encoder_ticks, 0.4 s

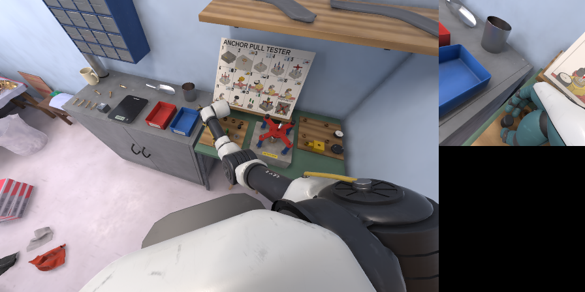R joints 35 -7 49 -12 -46 27, 643 -163 847, 5 16 -99, 96 -28 0, 25, tips 15 28 125, 24 68 125, 6 67 125, -10 40 66, -21 39 60. Torso joints 450. Base. Camera 58 -23 1537, 50 -16 -85, -30 -95 0
2451,1973,2601,1911,1520,2350,25,15,28,125,24,68,125,6,67,125,-10,40,66,-21,39,60,450,0,0,2048

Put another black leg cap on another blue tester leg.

2453,1971,2598,1909,1521,2352,13,15,34,125,24,62,125,6,61,125,-10,41,65,-21,39,59,450,0,0,2048
